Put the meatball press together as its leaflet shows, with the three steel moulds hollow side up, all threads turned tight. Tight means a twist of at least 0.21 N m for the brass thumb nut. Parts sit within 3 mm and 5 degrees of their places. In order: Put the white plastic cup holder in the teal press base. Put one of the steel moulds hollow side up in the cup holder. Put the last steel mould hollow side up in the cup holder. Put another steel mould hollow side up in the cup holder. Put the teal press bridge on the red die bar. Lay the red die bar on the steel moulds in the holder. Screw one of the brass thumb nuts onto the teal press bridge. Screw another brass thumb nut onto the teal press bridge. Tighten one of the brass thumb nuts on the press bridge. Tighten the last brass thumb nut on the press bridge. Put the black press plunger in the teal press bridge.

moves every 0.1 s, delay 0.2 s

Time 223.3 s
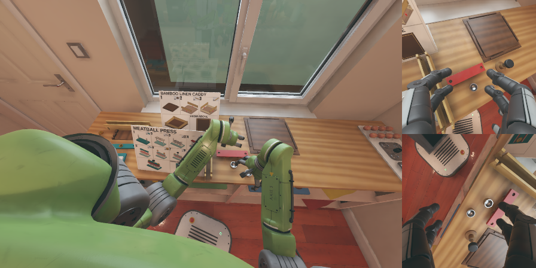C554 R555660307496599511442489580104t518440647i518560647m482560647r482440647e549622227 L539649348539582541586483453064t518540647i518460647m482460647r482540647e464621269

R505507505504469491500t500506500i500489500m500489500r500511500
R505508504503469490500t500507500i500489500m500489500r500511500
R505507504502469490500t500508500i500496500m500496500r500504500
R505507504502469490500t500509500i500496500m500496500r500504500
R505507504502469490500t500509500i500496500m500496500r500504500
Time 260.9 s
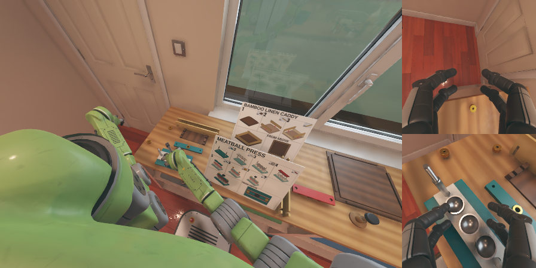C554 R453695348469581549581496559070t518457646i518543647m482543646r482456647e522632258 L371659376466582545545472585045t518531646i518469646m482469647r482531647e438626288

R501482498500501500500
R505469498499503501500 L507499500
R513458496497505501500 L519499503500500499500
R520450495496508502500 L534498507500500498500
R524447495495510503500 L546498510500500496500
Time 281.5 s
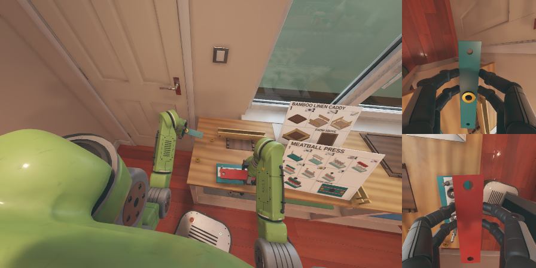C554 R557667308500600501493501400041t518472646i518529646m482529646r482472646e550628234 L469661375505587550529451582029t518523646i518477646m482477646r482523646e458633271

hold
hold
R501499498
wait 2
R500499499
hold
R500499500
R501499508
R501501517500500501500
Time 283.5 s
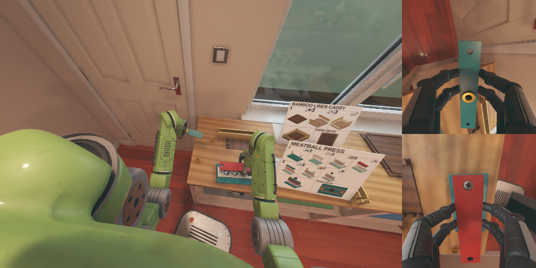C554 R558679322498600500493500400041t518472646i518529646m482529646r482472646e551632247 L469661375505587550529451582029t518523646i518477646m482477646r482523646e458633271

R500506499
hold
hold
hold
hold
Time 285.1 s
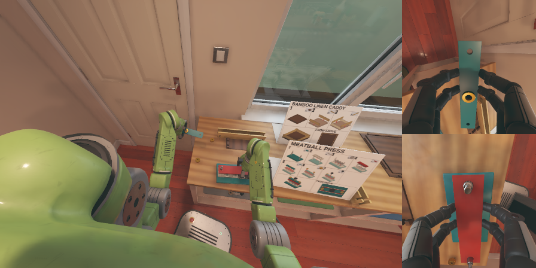C554 R558689322498600501494501400041t518472646i518529646m482529646r482472646e551636245 L469661375505587550529451582029t518523646i518477646m482477646r482523646e458633271

R500501498500500500500t500513496i500480494m500480494r500519495
Rt500501500i500500501m500500501r500501500
Rt500499500i500501500m500501500r500499500
Rt500499500i500501500m500501500r500499500
Rt500499500i500501500m500501500r500499500
Rt500498500i500502500m500502500r500498500
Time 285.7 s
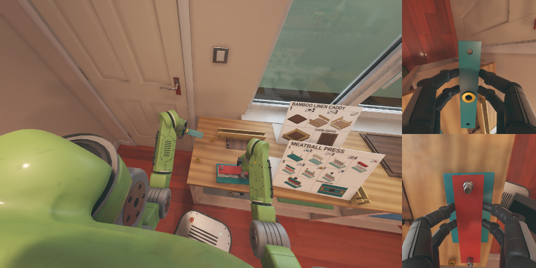C554 R558690322498600501494501400046t518470647i518531647m482531647r482469647e551636245 L469661375505587550529451582029t518523646i518477646m482477646r482523646e458633271

Rt500491500i500508500m500509500r500491500
Rt500486500i500512500m500512500r500487500
Rt500490500m500509500r500490500
Rt500496500m500505500
Ri500502500
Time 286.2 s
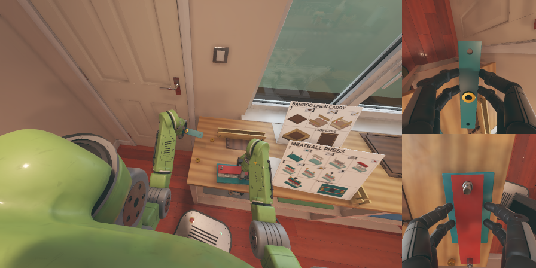C554 R558690322498600501494501400066t518458647i518540647m482541647r482459647e551637245 L469661375505587550529451582029t518523646i518477646m482477646r482523646e458633271

hold
L504499494499500500500
L513500487497499499500
R501498499 L524501478495498499500
L534501470493497499500
R501493499e500501501 L540503464491497499500e502493491
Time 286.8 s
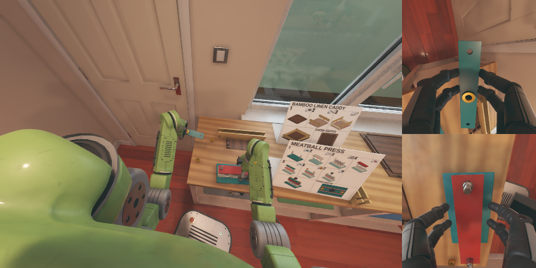C554 R558690322498600501494500400071t518456647i518543647m482543647r482457647e551636245 L473662372505588547528453584029t518523646i518477646m482477646r482523646e459633269

R500484499 L542503462491497499500
R503471500502501499500 L542504462491496499500
R509460500504502497500 L542504462490496498500
R516452501506503496500 L543504461490497498500
R519450502507504495500 L543503461490497499500
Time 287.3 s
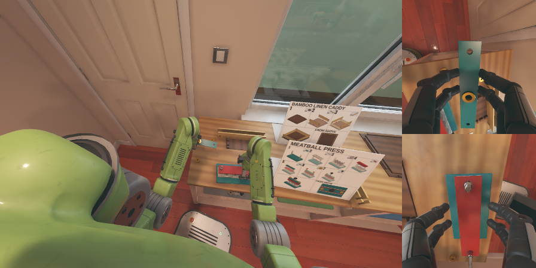C554 R559682322499600503493503400071t518456647i518543647m482543647r482457647e551635245 L493665354503594535522466591029t518523646i518477646m482477646r482523646e459631266

R520449502507504494500 L543503461490496499500
R520449502507504494500 L543504462490496499500
R523450503508505495500 L543504462490496499500
R526452504508505495500 L543504462490496499500
R531457504509504494500 L542503463490497499500
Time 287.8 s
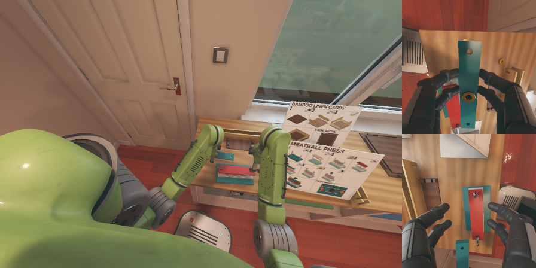C554 R569656324509598516487517402071t518456647i518543647m482543647r482457647e553627246 L515667334502598519515481597029t518523646i518477646m482477646r482523646e464629269

R536463505509504494500 L539503465491497499500
R543471506510505494500 L535502468492497499500
R548479508510505495500 L529502473493497499500
R550488508510504495500e513500505 L522501480494498499500m500537481r500464482e509501503
R551494509509504495500 L515501486496499499500e510498503
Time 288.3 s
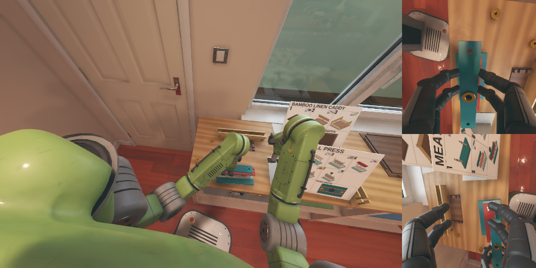C554 R588637328519593531481534408071t518456647i518543647m482543647r482457647e557624250 L534670316501600504509496599029t518523646i518477646m482477646r482523646e473628272

R550498508509504495500 L508500491e505496502
R547499508509504495500e510508503 L503499496e503498501
R541499507508503495500e513506504 L500498499499500499500e501499501
R534499506507503496500e507504503 Le501500501
R525500504505502498500
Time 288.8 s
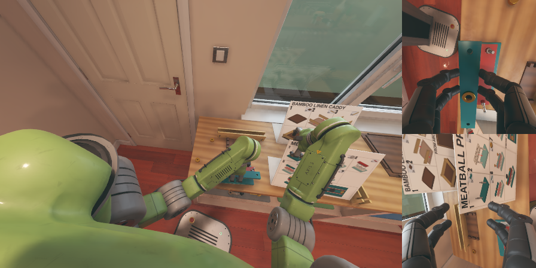C554 R614634333529586543478549416071t518456647i518543647m482543647r482457647e565624252 L540670311501600499508500600029t518523646i518477646m482477646r482523646e475627273

R517500503504501498500
R509500501
R503499500
hold
hold
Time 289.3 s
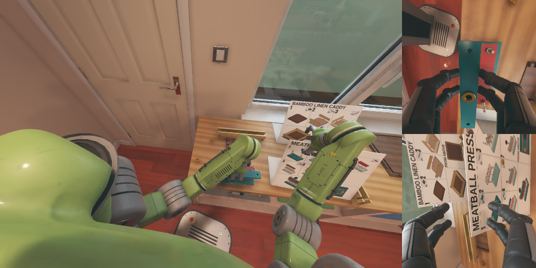C554 R625633335532582547478555419071t518456647i518543647m482543647r482457647e568624253 L540669311501600499507501600029t518523646i518477646m482477646r482523646e475626273

hold
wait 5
R498499499 L500498499
hold
hold
R498499499
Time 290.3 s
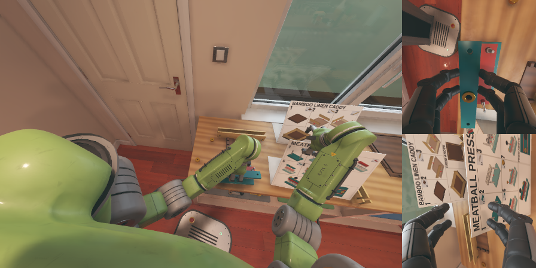C554 R625633335532582547478555419071t518456647i518543647m482543647r482457647e568625252 L540669311501600499507501600029t518523646i518477646m482477646r482523646e475626273

hold
Re499495498 L499499501
L500500509501500500500
L501501519
R499499500 L502502525
L503502527
L502506519
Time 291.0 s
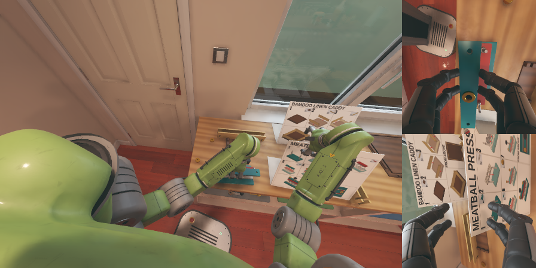C554 R625634335532582547478555419071t518456647i518543647m482543647r482457647e567625252 L541671318501600499507501600029t518523646i518477646m482477646r482523646e478626276

L500508509
L499505502
hold
hold
hold
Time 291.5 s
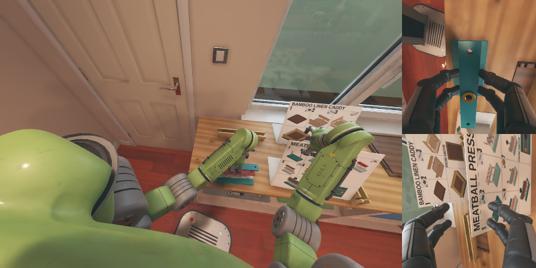C554 R625634335532582547478555419071t518456647i518543647m482543647r482457647e567625252 L542674323501600499507501600029t518523646i518477646m482477646r482523646e480627278

hold
L499502499
L499505499501499500500
L498508499
L499509499
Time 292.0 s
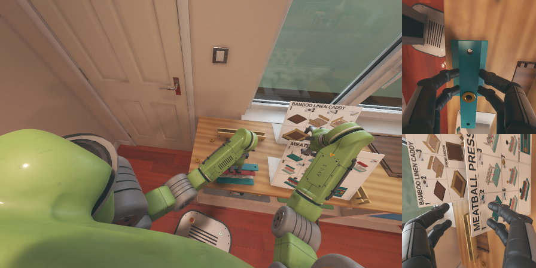C554 R625634335532582547478555419071t518456647i518543647m482543647r482457647e567625252 L542676323501600500507500600029t518523646i518477646m482477646r482523646e480628278

L499510499
L499511500
L499511500
L499509500
L499505499
